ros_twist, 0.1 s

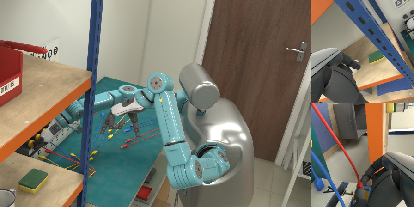R 793 -23 913, 65 -18 -74, 33 94 6, 2, tips 18 34 106, 19 57 108, 7 45 63. L 474 299 1211, 0 0 -100, -100 0 0, 72, tips 15 12 123, 16 -105 124, 6 -44 74. Base. Camera 565 1471 1938, -14 -88 -46, -99 9 14

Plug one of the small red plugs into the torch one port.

right_twist: {linear: {x: 0.009, y: -0.003, z: -0.004}, angular: {x: 0.00, y: 0.00, z: 0.00}}
right_gripper: {position: 0.000}
right_thumb: {thumb_x: 0.000, thumb_y: 0.000, thumb_z: 0.000}
right_index: {index_x: 0.000, index_y: 0.000, index_z: 0.000}
right_middle: {middle_x: 0.000, middle_y: 0.000, middle_z: 0.000}
left_twist: {linear: {x: 0.000, y: 0.000, z: 0.000}, angular: {x: 0.00, y: 0.00, z: 0.00}}
left_gripper: {position: 0.072}
left_thumb: {thumb_x: 0.000, thumb_y: 0.000, thumb_z: 0.000}
left_index: {index_x: 0.000, index_y: 0.000, index_z: 0.000}
left_middle: {middle_x: 0.000, middle_y: 0.000, middle_z: 0.000}
cmd_vel: {linear: {x: 0.000, y: 0.000}, angular: {z: 0.00}}
